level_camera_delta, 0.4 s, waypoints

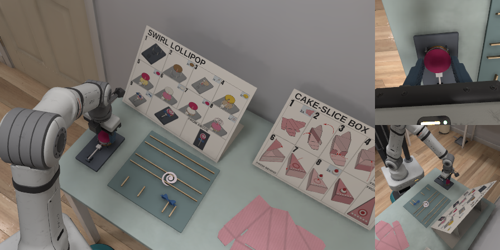R -184 1008 597, 0 100 0, 85 0 -52, 50. Camera 1053, 7 84 54, 100 -9 0

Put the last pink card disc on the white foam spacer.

R500510500500500500498
